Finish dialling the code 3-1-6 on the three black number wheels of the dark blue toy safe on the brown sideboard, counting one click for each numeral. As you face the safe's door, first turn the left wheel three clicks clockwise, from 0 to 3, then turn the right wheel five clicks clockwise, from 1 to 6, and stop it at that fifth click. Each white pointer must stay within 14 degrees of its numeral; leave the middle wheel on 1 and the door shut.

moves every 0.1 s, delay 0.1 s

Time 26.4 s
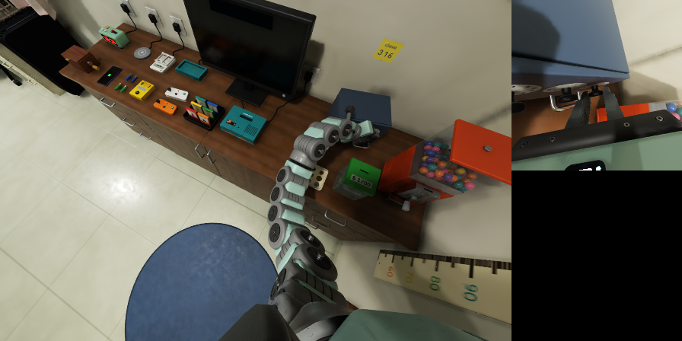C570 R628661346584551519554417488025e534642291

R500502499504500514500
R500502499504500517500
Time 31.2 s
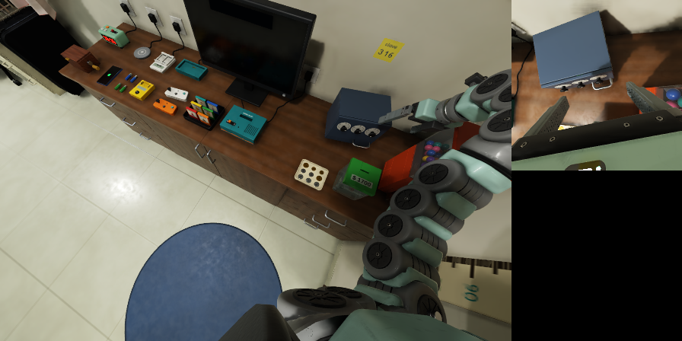C570 R627630338497592539597513477110e599586270

hold
hold
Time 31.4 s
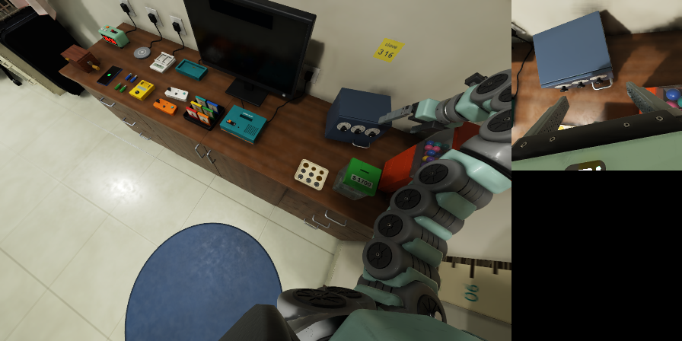C570 R627630338497592539597513477110e599586270

done
